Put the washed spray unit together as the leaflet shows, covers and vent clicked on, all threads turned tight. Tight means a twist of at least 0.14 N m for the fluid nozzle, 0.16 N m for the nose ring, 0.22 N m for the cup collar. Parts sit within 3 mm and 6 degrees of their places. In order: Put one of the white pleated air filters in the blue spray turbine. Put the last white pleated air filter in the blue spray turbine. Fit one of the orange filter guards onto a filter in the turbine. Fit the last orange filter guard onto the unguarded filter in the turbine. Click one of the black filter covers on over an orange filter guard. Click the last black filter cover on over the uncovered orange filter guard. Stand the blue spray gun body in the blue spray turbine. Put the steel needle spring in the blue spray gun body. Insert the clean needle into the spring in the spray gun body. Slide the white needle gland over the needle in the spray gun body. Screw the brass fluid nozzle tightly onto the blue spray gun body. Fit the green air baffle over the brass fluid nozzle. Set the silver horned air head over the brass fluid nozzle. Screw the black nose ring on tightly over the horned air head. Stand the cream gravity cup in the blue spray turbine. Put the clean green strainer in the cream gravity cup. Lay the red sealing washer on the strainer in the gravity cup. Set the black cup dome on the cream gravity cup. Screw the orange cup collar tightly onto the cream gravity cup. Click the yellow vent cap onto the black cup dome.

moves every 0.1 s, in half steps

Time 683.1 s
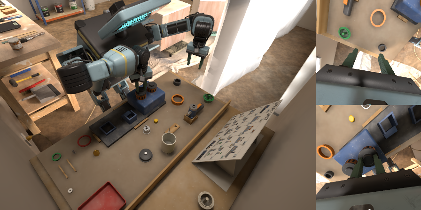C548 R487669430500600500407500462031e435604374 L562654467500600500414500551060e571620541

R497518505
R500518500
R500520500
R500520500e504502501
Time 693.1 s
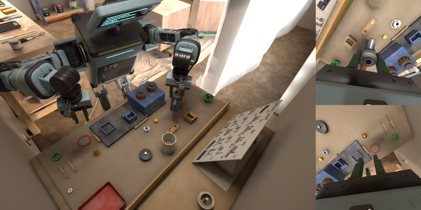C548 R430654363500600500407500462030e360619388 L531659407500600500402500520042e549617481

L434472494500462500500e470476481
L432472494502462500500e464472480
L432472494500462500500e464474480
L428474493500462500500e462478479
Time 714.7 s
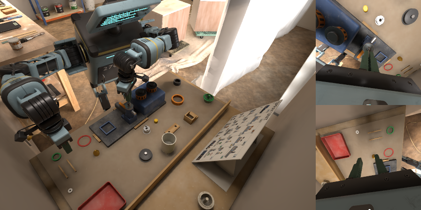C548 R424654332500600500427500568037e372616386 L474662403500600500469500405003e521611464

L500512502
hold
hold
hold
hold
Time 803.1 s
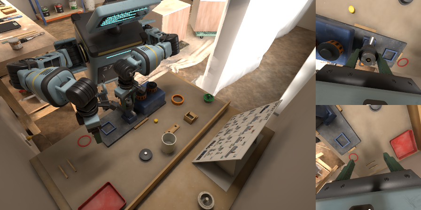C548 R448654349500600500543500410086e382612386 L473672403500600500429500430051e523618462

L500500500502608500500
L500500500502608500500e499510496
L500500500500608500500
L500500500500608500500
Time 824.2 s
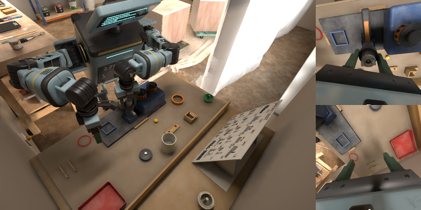C548 R448654349500600500543500410086e381612386 L473673403500600500590500544052e524629460

L498500500500504500500
hold
hold
hold
L498500500500516500500
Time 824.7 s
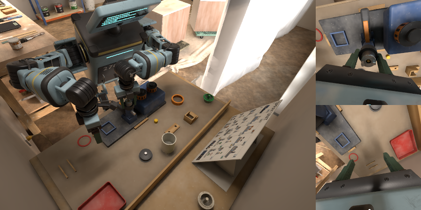C548 R448654349500600500543500410086e381612386 L473673403500600500591500542051e524629460

L498500500500528500500
L498500500500524500500
L500500498500514500500
hold
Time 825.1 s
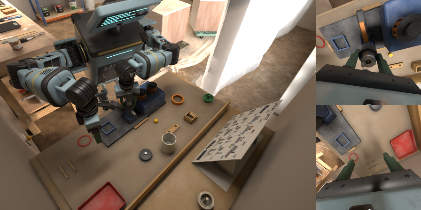C548 R448654349500600500543500410086e381612386 L473673403500600500596500529051e524629460

L500500498500506500500
hold
hold
hold
L498500498500504500516
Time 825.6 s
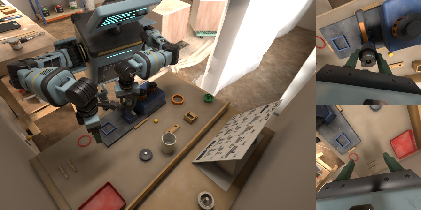C548 R448654349500600500543500410086e381612386 L473673403500600500596500529051e524629460

hold
hold
hold
hold
hold
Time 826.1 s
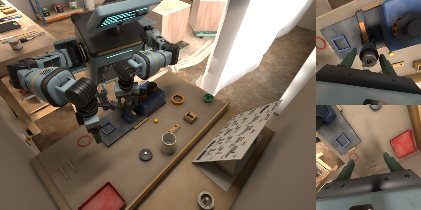C548 R448654349500600500543500410086e381612386 L473673403500600500596500527067e524629460

L500482502
L500460502e496472503
L500440500e489458504
L500432500
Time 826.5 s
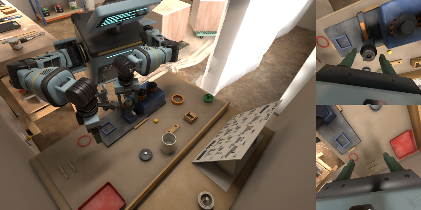C548 R448654349500600500543500410086e381612386 L473665403500600500596500527067e523624460

L500436500e485458505
L500448500e487456508
L500470502e493468507
hold
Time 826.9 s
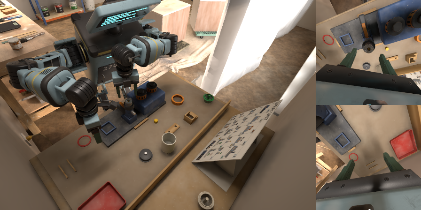C548 R448654349500600500543500410086e381612386 L473654403500600500596500527067e520616462

hold
hold
hold
hold
B501499505
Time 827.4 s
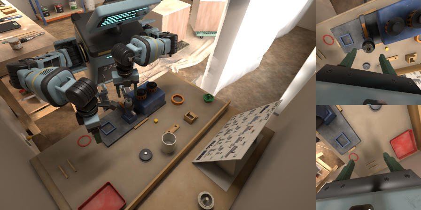C548 R448654349500600500543500410086e381612386 L473654403500600500596500527067e520616462

B502497519
B504494537
B505491551
B506491556
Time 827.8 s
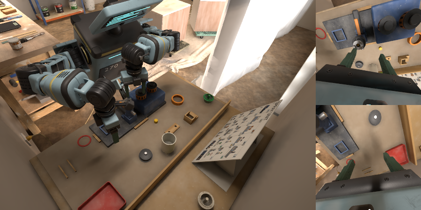C548 R466654349500600500553500415086e393612379 L485654406500600500592500538067e524616468

L500500498 B505492551
B504494537
B502497518
hold
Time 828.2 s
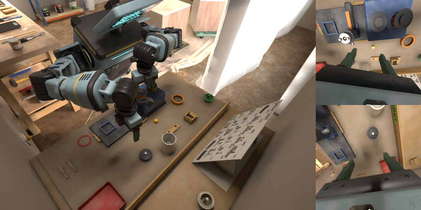C548 R481654351500600500561500421086e408612373 L494654409499600500588501547067e527616476

hold
hold
hold
hold
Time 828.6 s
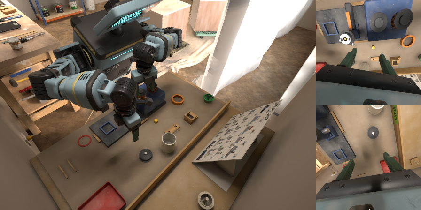C548 R480654351500600500561500420086e407612373 L493654409500600500589500546067e527616476

R506504501 L518500507
R515508505 L540500517500498500495
R524512508 L564500525
R530514509 L577500531500498500497
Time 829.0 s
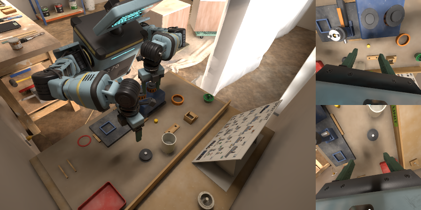C548 R484656352500600500561500420086e410612373 L503654413500600500588500547058e533617480

R534516508 L588500535e556504549
R536518510 L592498538500498500496e555500555
R541522511 L595498540e549492556
R547524514 L595500540500498500496e543486559
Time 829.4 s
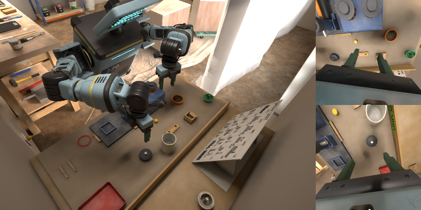C548 R492660354500600500561500421086e417614374 L523654421500600500587500549050e545617491

R549526513 L595500540500496500500e541496556
R547526514 L595500540500496500496e538506552
R547524512 L597500539e534506551
R547526514 L597502539502498500496e527504546
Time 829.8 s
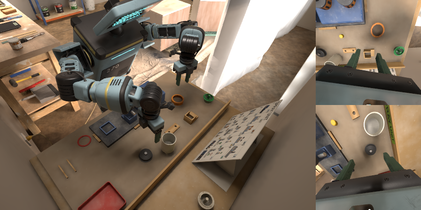C548 R502666357500600500561500420086e427616376 L544654430500600500586501550042e553617503

R549524513 L594498538
R547524514 L594498538500496500497
R547522512 L597498539
R545524512 L597500539500498500496
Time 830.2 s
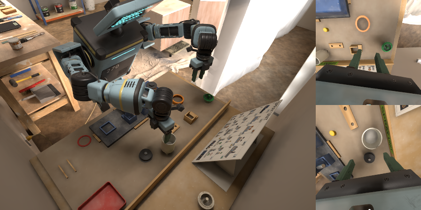C548 R513671360500600500561500420086e437619380 L565654439499600500585501552035e558619512

R539522511 L596500537500498498500e511502528
R534518508 L592500536500496498497e508500523
R528514507 L583498533e505498515
R523512506 L572500529500498500500
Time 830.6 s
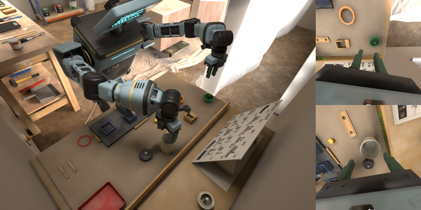C548 R520674362500600500561500421086e446622385 L584654446500600500584500554033e560619517

R517508505 L555500522
R511504502500502500500 L537500516
R504502501 L520500507
R502502500
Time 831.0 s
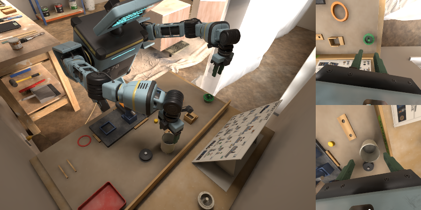C548 R522675362500600500560500420086e449624387 L591654449500600500584500554033e560620517

hold
hold
hold
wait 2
R506518497
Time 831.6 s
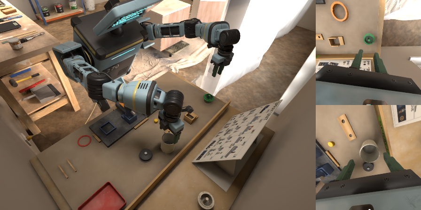C548 R522676362500600500560500420086e449624387 L591654449500600500584500554033e560620517

R509538496
R508550497 L500500500
R504548499
R500542500
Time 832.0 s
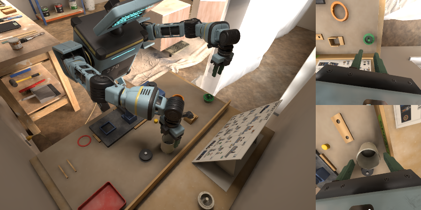C548 R523685362500600500560500420086e450629387 L591654449500600500584500554033e560620517

R500532500
R500518498
R500506500
R500500500
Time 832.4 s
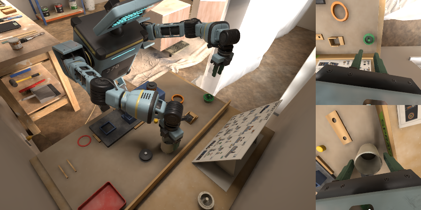C548 R523689362500600500560500420086e450631386 L591654449500600500584500554033e560620517

R500500500500500500479
hold
hold
hold
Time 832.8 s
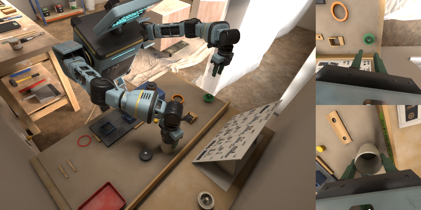C548 R523689362500600500560500420068e450631386 L591654449500600500584500554033e560620517

hold
hold
R494482503
R487464504
R462458515500498500500
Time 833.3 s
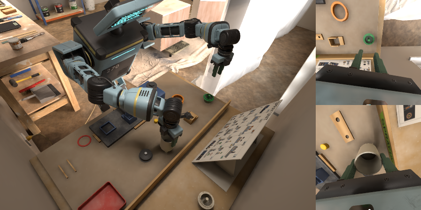C548 R521685362500600500560500420068e448628385 L591654449500600500584500554033e560620517

R436462526500496500500
R414466532500494500500
R403470538e395464458
R402472540502496500500e397466468
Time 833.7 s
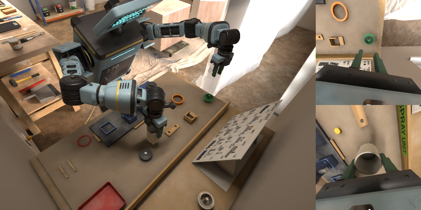C548 R503677370501600499563499422068e429620376 L591654449500600500584500554033e560620517

R402472540502494502500
R399474539500494502500
R399474539500494502500
R400474541
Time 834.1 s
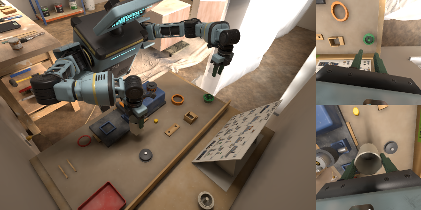C548 R482672378500600500566499425068e407616371 L591654449500600500584500554033e560620517

R400480541502496502500
R402496540500494500500
R403512538500494500500e411516502
R413528534502496502500e421520504
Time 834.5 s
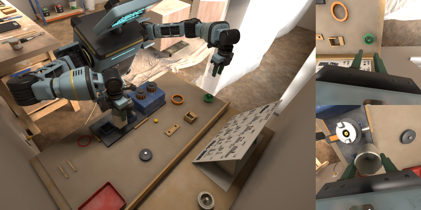C548 R461672387501600499569499428068e387618371 L591654449500600500584500554033e560620517

R426536530502496502500
R447534522
R468526512
R485514507
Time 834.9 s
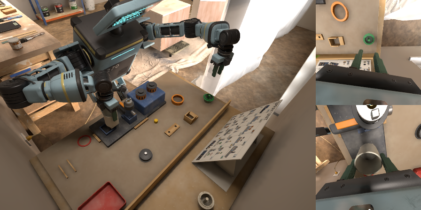C548 R451678391500600500570500428068e377623372 L591654449500600500584500554033e560619517

hold
R500500500
R500500500
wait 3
R486500490
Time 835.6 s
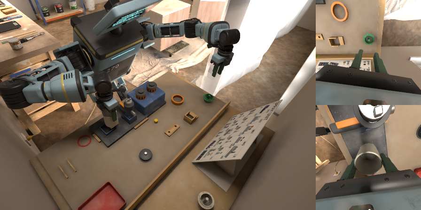C548 R451679391500600500570500428068e376623372 L591654449500600500584500554033e560619517

R474502480
R474504478
R479508484498502500500
R490512490
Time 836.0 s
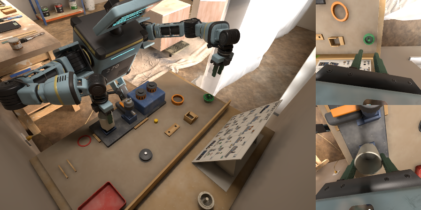C548 R446680387500600500570500428068e370627373 L591654449500600500584500554033e560619517

R497516496
R500520500
R500520500
R500514500
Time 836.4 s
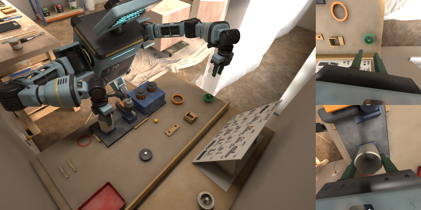C548 R445684387500600500569500428068e369628373 L591654449500600500584500554033e560619517

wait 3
R500500500
hold
hold
R500500500500500500515
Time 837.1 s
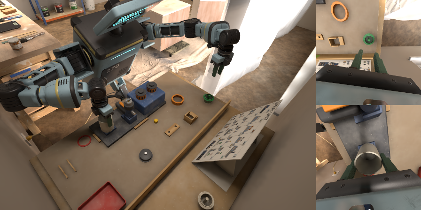C548 R445684387500600500569500428069e369628373 L591654449500600500584500554033e560619517

hold
hold
hold
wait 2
R500480500 L500508500
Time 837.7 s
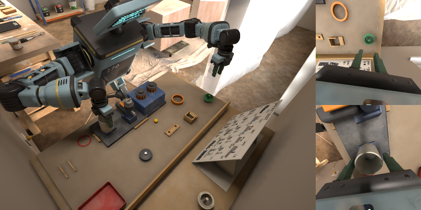C548 R445684387500600500569500428083e369628373 L591654449500600500584500554033e560619517

R500458500 L500518500
R506438497e505474503 L500528502
R513428494500496502500e513464502 L500534500
R526436485500484502500 L502542500
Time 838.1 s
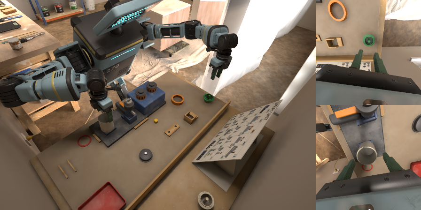C548 R447670386500600500571500430083e371623373 L591661449500600500584500554033e561622518

R538454477500472500503 L502548500
R549466469500466500500 L502554500
R555472466500464500500 L500556500
R555472466500464500500 L500556500500502500500
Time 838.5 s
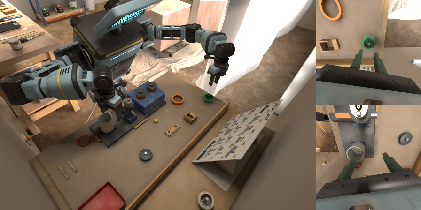C548 R458663379500600500587500450083e380619372 L591672449500600500584500554033e563628520

R555472466500464500500 L500554500e505520507
R555472466500464500500 L500548500
R553472466500466500500e553476502 L500542500
R550474471500470500500e547480504 L500536500
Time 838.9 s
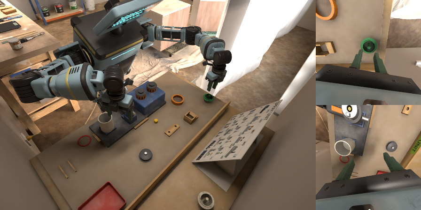C548 R469657371500600501597500474086e392615371 L591683449500600500585500553033e564633521

R544476474498472500500 L500530500
R531484480498480500500 L500522500
R520490486500486498500 L500514500
R509494492 L500506500
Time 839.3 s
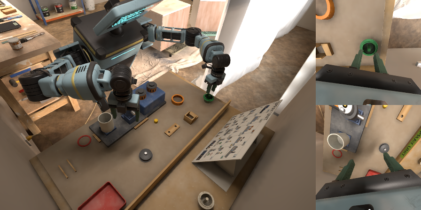C548 R476654368500600500599500488086e400613372 L591687449500600500585500553033e564635522

R504498497 L500502500
hold
hold
hold
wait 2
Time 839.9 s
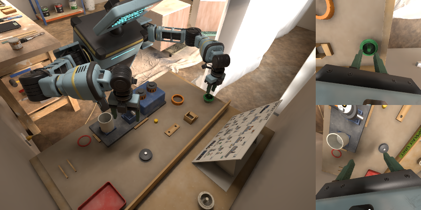C548 R476654367500600500599500488086e400613372 L591687449500600500585500553033e564635522

L502514500
L504526499
L504536499
L504534499
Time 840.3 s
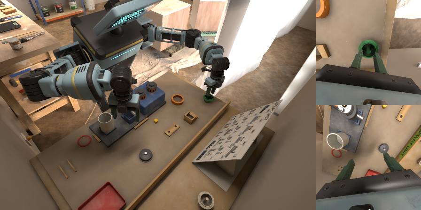C548 R476654368500600500599500488086e400613372 L592693449500600500585500553033e564638521

L502528500
L500520500
L500510500
hold
